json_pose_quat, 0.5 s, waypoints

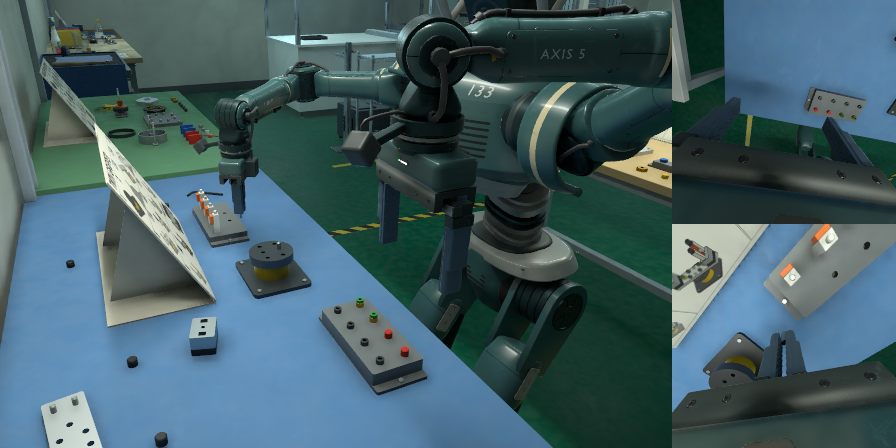R 468 -291 96, 0 0 -100, -50 -87 0, 7. L 441 370 291, 0 0 -100, 0 -100 0, 110. Base. Camera 731 790 556, -38 -82 -42, -91 42 1
{"right": {"position": [0.468, -0.291, 0.096], "rotation": [0.001, 0.966, -0.259, 0.001], "gripper": 0.007}, "left": {"position": [0.441, 0.370, 0.291], "rotation": [0.000, -1.000, -0.001, 0.000], "gripper": 0.110}, "base": [0.000, 0.000, 0.000]}

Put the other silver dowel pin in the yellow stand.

{"right": {"position": [0.466, -0.167, 0.118], "rotation": [-0.001, 0.966, -0.259, 0.000], "gripper": 0.000}}
